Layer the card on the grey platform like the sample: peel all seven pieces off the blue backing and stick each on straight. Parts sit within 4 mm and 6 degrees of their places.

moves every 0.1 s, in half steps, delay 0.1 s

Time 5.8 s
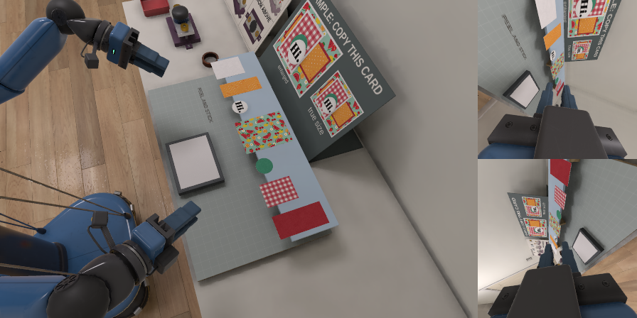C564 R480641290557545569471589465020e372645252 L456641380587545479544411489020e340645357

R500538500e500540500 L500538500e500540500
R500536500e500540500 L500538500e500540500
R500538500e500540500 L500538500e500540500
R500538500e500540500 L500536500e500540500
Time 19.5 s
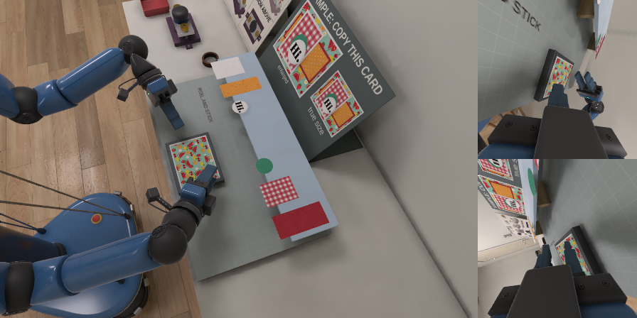C564 R486673323534543584489590458028e390663256 L462674359551552432531415458000e361661366

R547496451510536494500 L499502498500500500500
R549494452509534492500
R547496451508534493500
R547496451509536495500 L500498500
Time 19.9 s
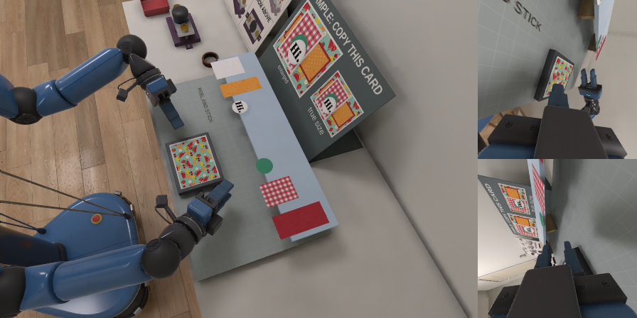C564 R497672313557535574484593468028e386664255 L461674359551553432532415457000e361661366

R547494451510536494500
R546494452509534492500
R546496452509534492500
R549496452509536492500
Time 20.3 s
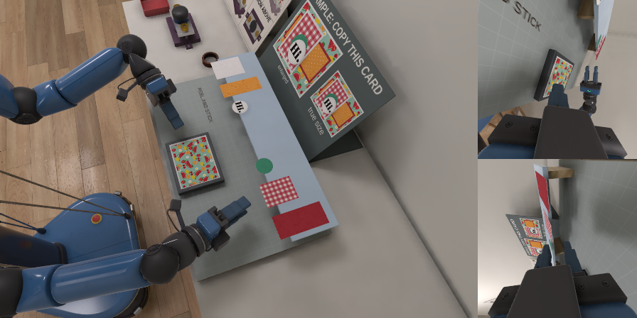C564 R507671301576527559482596480028e384664254 L461674359551553432532415457000e361661366

R549496452510536494500
R544496456509532495500
R534496465506524495500
R521498479503516497500
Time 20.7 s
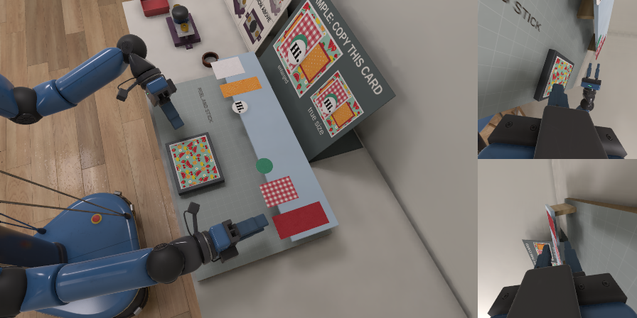C564 R518670291590519539483598491028e386664255 L462674359551553432532415457000e361661366

R509500489502510499500
hold
hold
hold
